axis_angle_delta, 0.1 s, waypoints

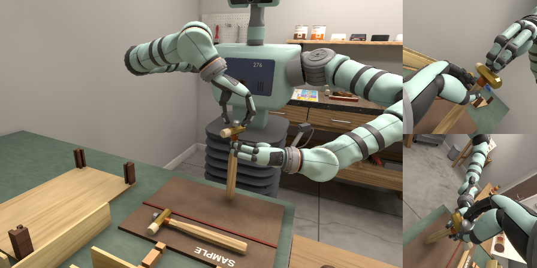R 456 71 1093, 0 3 -100, -11 99 3, 28, tips 12 19 104, 20 60 106, 6 60 105. L 457 78 1030, -27 -96 -1, -96 26 -12, 10, tips 15 -29 104, 19 -53 105, 5 -51 106. Base. Camera 993 224 1260, -85 -39 -35, -42 91 3

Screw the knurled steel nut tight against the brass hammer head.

right position: 0.0 0.2 -0.1; rotation: 0.01 0.03 1.00 36.3; gripper: 2.8; thumb: 0.0 0.0 0.0; index: 0.0 0.0 0.0; middle: 0.0 0.0 0.0
left position: 0.0 0.1 0.0; rotation: -0.18 0.90 -0.40 0.1; gripper: 0.0; thumb: 0.1 -2.3 -1.0; index: -0.1 1.2 -0.4; middle: 0.0 1.1 -0.5
base: 0.0 0.0 0.0
